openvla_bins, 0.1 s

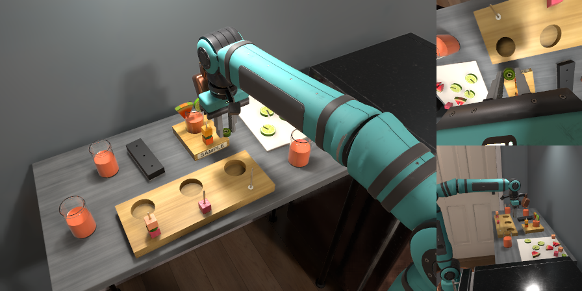R 19 -41 902, 6 70 71, -88 38 -30, 25. Base. Camera 1625, -5 -71 -70

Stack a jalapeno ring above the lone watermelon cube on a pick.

120 141 112 128 128 128 52 128 128 128
